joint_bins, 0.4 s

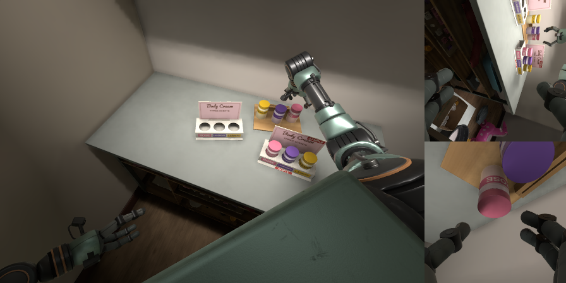R joints 22 47 78 15 -95 -19, 496 -657 919, 5 -49 -87, 100 9 0, 59, tips 0 -39 146, 12 38 146, -12 38 146. L joints -28 33 132 83 -66 111, 314 106 919, 18 -87 -47, 4 -47 88, 100, tips 0 59 145, 12 -58 147, -12 -58 147. Torso joints 712. Base. Camera 117 -34 1464, 52 -26 -81, -45 -89 0

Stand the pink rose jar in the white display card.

127 128 128 128 129 128 121 128 128 128 128 128 128 128 128 128 128 128 128 128 128 128 202 128 128 128 128 128 128 128 128 128 128 128 128 128
